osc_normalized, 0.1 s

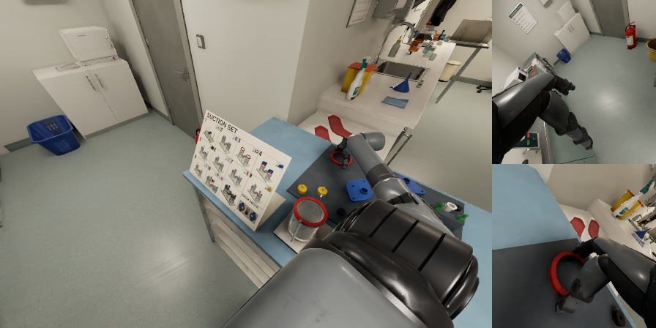R 329 -823 21, 2 -3 -100, 67 -74 4, 96, tips 17 -13 121, 29 106 123, 6 107 125, -13 40 66. L 370 482 398, 0 0 -100, -100 0 0, 96, tips 17 13 122, 29 -106 123, 6 -107 125, -18 -107 121. Base. Head -38 45. Camera 113 -48 623, 56 -44 -71, -62 -79 0

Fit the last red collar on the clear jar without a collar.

[0.000, 0.000, 0.000, 0.000, 0.000, 0.000, -0.81, 0.000, 0.051, -0.001, -0.006, -0.044, 0.006, 0.000, -0.038, 0.000, 0.000, 0.000, 0.000, 0.000, 0.000, 0.000, 0.000, 0.000, 0.000, -1.00, 0.000, 0.000, 0.000, 0.000, 0.000, 0.000, 0.000, 0.000, 0.000, 0.000, 0.000, 0.000, 0.000, 0.000, 0.000, 0.000, 0.000]
